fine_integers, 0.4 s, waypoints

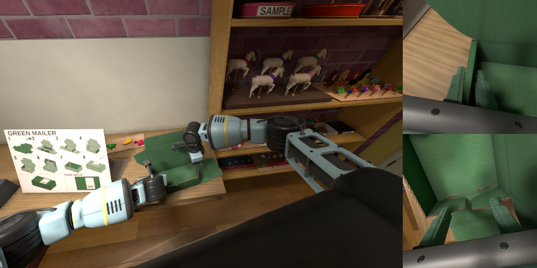R 509 -115 72, 1 0 -100, 100 1 1, 63. L 521 99 35, 68 18 -71, 2 -98 -22, 17. Base. Camera 116 -24 630, 71 -23 -66, -30 -95 0
50894,-11472,7212,22084,22216,113,6287,52116,9927,3467,-27187,891,-10811,1724,0,0,0

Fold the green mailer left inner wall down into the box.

50584,-11656,5627,22188,22296,-105,6372,52212,9864,3184,-27449,503,-10892,0,0,-9,-3
